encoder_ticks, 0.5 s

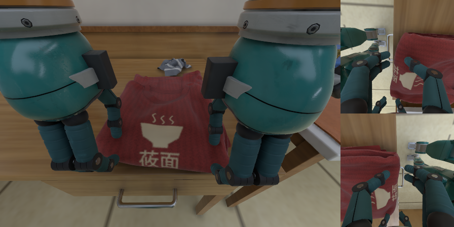R joints 88 46 -86 130 -99 78 101, 283 -76 891, -1 0 -100, -100 -3 1, 31, tips 0 -25 145, 12 23 146, -12 23 147. L joints 83 50 -81 131 -101 81 98, 296 96 892, 0 -1 -100, 100 0 0, 31, tips 0 24 145, 12 -23 146, -12 -23 147. Torso joints 487. Base. Head 0 42. Camera 192 0 1051, 74 0 -67, 0 -100 0
3051,2573,1066,3531,918,2935,3202,31,0,-25,145,12,23,146,-12,23,147,2989,2622,1124,3533,904,2968,3162,31,0,24,145,12,-23,146,-12,-23,147,487,0,0,2048,2048,2526

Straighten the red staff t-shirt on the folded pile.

3094,2604,1115,3502,1005,2960,3143,30,0,-24,145,12,24,147,-12,23,147,3032,2644,1170,3499,988,2994,3110,31,0,25,145,12,-24,147,-12,-24,147,487,0,0,2048,2047,2526
